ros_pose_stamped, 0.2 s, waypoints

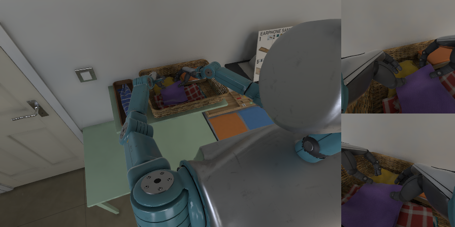R 626 -52 411, 1 54 -84, 100 1 2, 27, tips 15 26 124, 21 68 125, 4 68 125. L 639 36 408, 2 -62 -79, -100 0 -2, 26, tips 15 -27 124, 21 -67 125, 4 -67 125. Base. Camera -12 260 1095, 53 -24 -81, -33 -94 6
right_pose: {position: {x: 0.6257, y: -0.0523, z: 0.4108}, orientation: {x: -0.674, y: -0.683, z: -0.206, w: 0.193}}
right_gripper: {position: 0.0273}
right_thumb: {thumb_x: 0.0147, thumb_y: 0.0259, thumb_z: 0.1244}
right_index: {index_x: 0.0210, index_y: 0.0681, index_z: 0.1252}
right_middle: {middle_x: 0.0038, middle_y: 0.0681, middle_z: 0.1254}
left_pose: {position: {x: 0.6389, y: 0.0363, z: 0.4075}, orientation: {x: 0.667, y: -0.670, z: 0.237, w: 0.224}}
left_gripper: {position: 0.0255}
left_thumb: {thumb_x: 0.0149, thumb_y: -0.0268, thumb_z: 0.1242}
left_index: {index_x: 0.0208, index_y: -0.0673, index_z: 0.1253}
left_middle: {middle_x: 0.0037, middle_y: -0.0673, middle_z: 0.1251}
base: {forward: 0.0000, left: 0.0000, turn_left: 0.000}

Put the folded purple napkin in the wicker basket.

right_pose: {position: {x: 0.6278, y: -0.0529, z: 0.4118}, orientation: {x: -0.672, y: -0.684, z: -0.214, w: 0.187}}
right_gripper: {position: 0.0314}
right_thumb: {thumb_x: 0.0147, thumb_y: 0.0239, thumb_z: 0.1244}
right_index: {index_x: 0.0210, index_y: 0.0707, index_z: 0.1252}
right_middle: {middle_x: 0.0038, middle_y: 0.0710, middle_z: 0.1254}
left_pose: {position: {x: 0.6415, y: 0.0365, z: 0.4085}, orientation: {x: 0.664, y: -0.673, z: 0.246, w: 0.216}}
left_gripper: {position: 0.0316}
left_thumb: {thumb_x: 0.0149, thumb_y: -0.0238, thumb_z: 0.1242}
left_index: {index_x: 0.0208, index_y: -0.0693, index_z: 0.1253}
left_middle: {middle_x: 0.0037, middle_y: -0.0693, middle_z: 0.1251}
base: {forward: -0.0001, left: 0.0000, turn_left: 0.000}
